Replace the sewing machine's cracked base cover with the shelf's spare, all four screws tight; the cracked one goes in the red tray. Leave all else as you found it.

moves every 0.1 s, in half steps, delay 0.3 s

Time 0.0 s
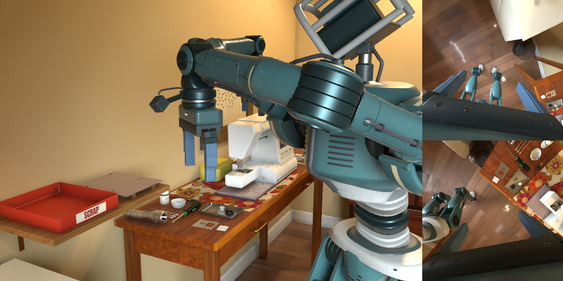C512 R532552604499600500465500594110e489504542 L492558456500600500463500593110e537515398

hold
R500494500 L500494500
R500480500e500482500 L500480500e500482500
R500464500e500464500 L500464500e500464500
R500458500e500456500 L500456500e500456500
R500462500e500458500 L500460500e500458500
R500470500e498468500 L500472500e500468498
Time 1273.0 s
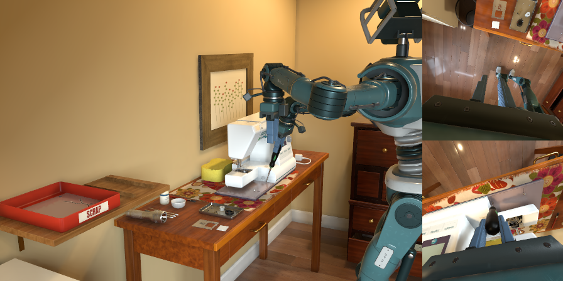C512 R567610713474595518431495428025e648566736 L546573589500600501547500588024e570531519

R498504500472602519500
R498504500471602517500
R498504500471602517500
R500504500473596516500
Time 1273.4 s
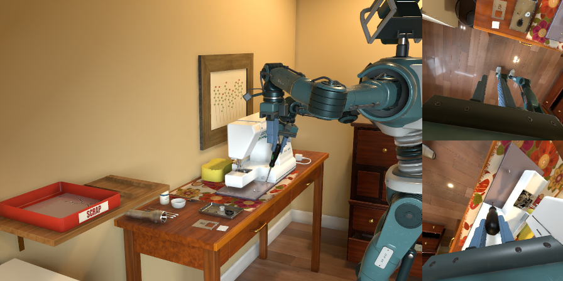C512 R567610713474595518404474499025e649573732 L546573589500600501547500588024e570531519

R500502500483560510500
R500498500496514500500
R500498498509460491500
R502498498521418484500
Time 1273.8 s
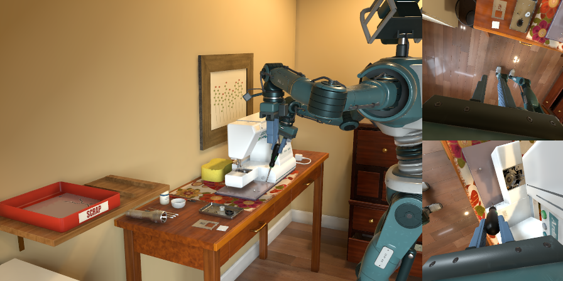C512 R567609713474595518427469561025e649579727 L546573589500600501547500588024e570531519

R502498500524400482500
R502498500524396482500
R502498500526396482500
R502500500526398482500
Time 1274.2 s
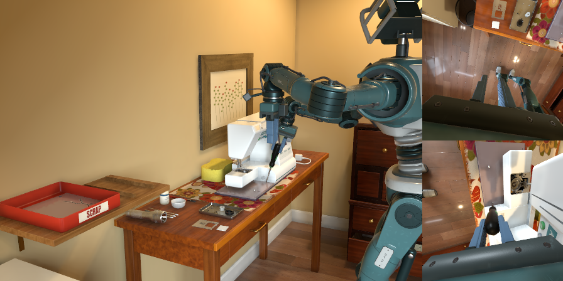C512 R567609713474595517405472514025e648574731 L546573589500600501547500588024e570531519

R500500500526398482500
R500500502526398482500
R502498502526396482500
R502498502526396482500
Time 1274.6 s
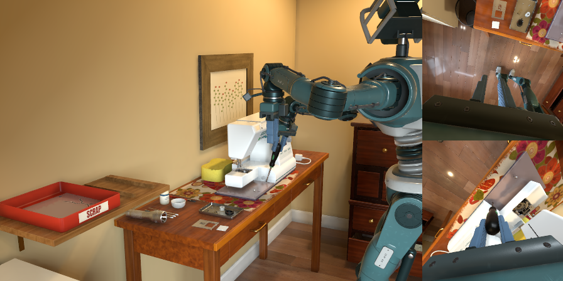C512 R567609713475595517422490439025e648567735 L546573589500600501547500588024e570531519

R500498502526398482500
R500500500526398482500
R498500502526396482500
R500498502526396482500
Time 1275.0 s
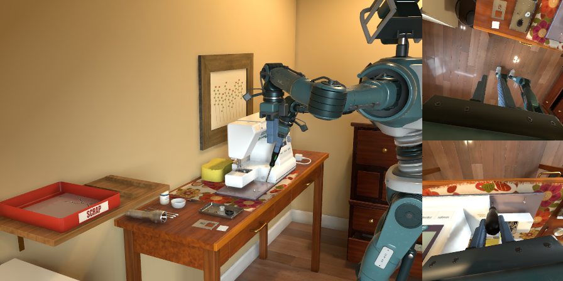C512 R567609713475595517487515402025e648561738 L546573589500600501547500588024e570531519

R500498502524398482500
R498498500524398482500
R498500500526398482500
R498500500526396482500
